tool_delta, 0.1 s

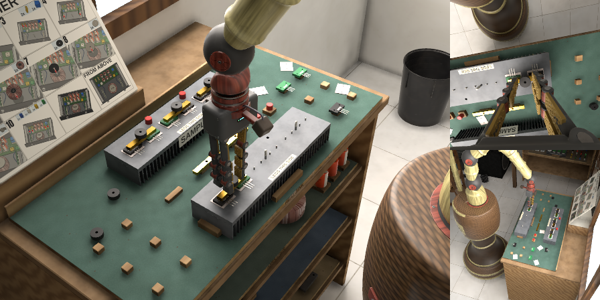R -1 784 804, 0 100 -1, -71 0 -70, 31. Base. Camera 890, -1 67 74, 100 2 0

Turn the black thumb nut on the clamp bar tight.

R500500500500500441500
